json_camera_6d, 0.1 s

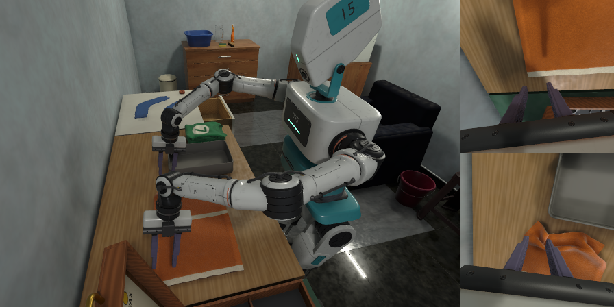R -272 78 1086, -20 82 54, 94 2 33, 41. L -196 325 757, -14 94 30, 95 4 31, 46. Base. Camera 1592, 2 -81 -58
{"right": {"position": [-0.272, 0.078, 1.086], "rotation": [-0.261, -0.573, 0.777, 0.944, 0.018, 0.331], "gripper": 0.041}, "left": {"position": [-0.196, 0.325, 0.757], "rotation": [-0.276, -0.328, 0.904, 0.951, 0.045, 0.307], "gripper": 0.046}, "base": [0.000, 0.000, 0.000]}

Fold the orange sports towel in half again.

{"right": {"position": [-0.244, 0.067, 1.086], "rotation": [-0.261, -0.567, 0.782, 0.953, -0.020, 0.303], "gripper": 0.038}, "left": {"position": [-0.163, 0.315, 0.760], "rotation": [-0.267, -0.384, 0.884, 0.958, -0.005, 0.287], "gripper": 0.041}, "base": [0.000, 0.000, 0.000]}
